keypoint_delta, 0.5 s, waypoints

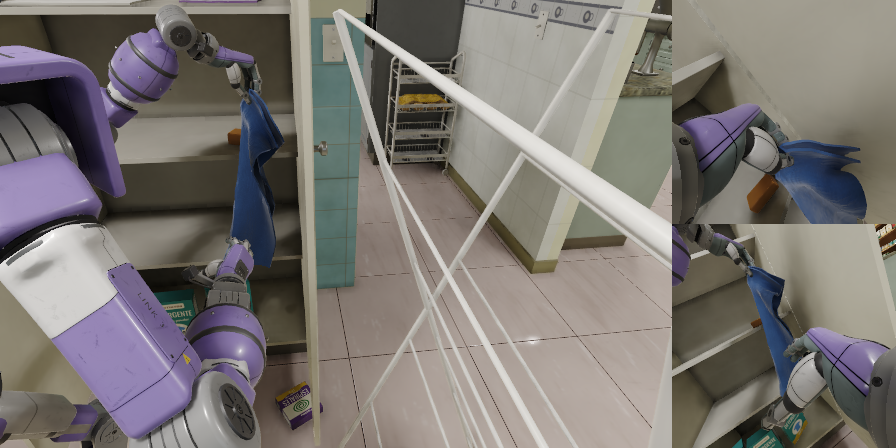R -258 528 690, -68 41 60, 57 -22 79, 93, tips 15 -7 124, 21 101 125, 4 101 125, -12 102 121. L -206 269 996, 19 97 16, -66 24 -71, 1, tips 16 -39 124, 22 -57 125, 4 -54 126, -12 -50 121. Camera 1342, 0 54 84, 100 -1 0

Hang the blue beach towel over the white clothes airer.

R510494483500492516520491511t500500500m500500500r500500500 L504507465508498501504500493t503468484i498517492m501512494r500500500
